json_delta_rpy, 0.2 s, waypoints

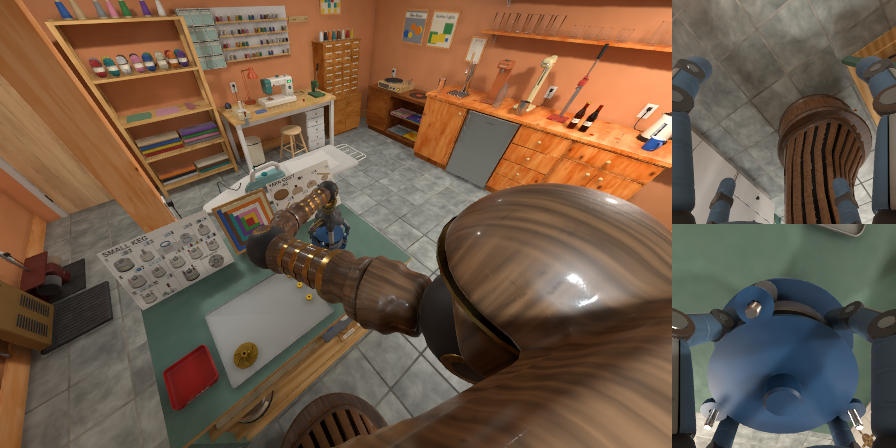R 702 -447 955, 0 0 -100, 89 -46 0, 125, tips 0 -73 179, 72 -1 179, 0 71 179, -72 -1 179. L 50 563 866, 0 0 -100, 97 23 0, 195, tips 0 110 179, 110 0 179, 0 -110 179, -110 0 179. Base. Head -36 46. Camera 99 -47 1792, 56 -41 -72, -59 -81 0

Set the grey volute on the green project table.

{"right": {"position": {"x": -0.5, "y": 0.2, "z": 1.4}, "grip": 0.56, "thumb": {"thumb_x": 0.0, "thumb_y": 16.4, "thumb_z": -1.6}, "index": {"index_x": -32.3, "index_y": 1.0, "index_z": -6.1}, "middle": {"middle_x": 0.1, "middle_y": -30.7, "middle_z": -5.8}, "ring": {"ring_x": 32.3, "ring_y": 1.9, "ring_z": -6.1}}, "left": {"position": {"x": -0.1, "y": 0.2, "z": -0.1}}, "base": {"forward": 0.0, "left": 0.1, "turn_left": 0.0}}
